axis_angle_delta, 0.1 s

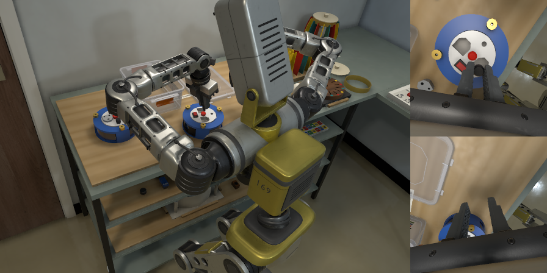R 370 -310 985, 0 0 -100, -89 -45 0, 30. L 363 -105 956, 2 -25 -97, -99 -11 1, 16. Base. Camera -357 618 1705, 52 -54 -66, -67 -74 7

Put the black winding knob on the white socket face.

right position: 0.0 0.0 0.0
left position: -0.2 -3.9 -1.4; rotation: -0.43 -0.39 0.82 1.2; gripper: 0.0
base: 0.0 0.0 0.0
